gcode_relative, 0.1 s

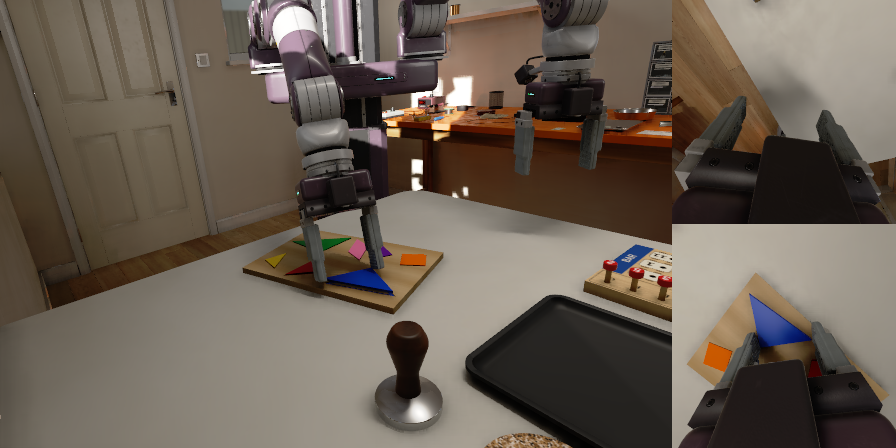R 698 -86 29, 37 9 -93, 24 -97 0, 70. L 581 258 112, -1 0 -100, -1 -100 0, 94. Camera 1194 -121 277, -93 4 -35, 7 99 -8

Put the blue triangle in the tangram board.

T1 G91 G1 X0.6 Y0.8 Z-1.2 A0.0 B0.0 C0.0 S65.3
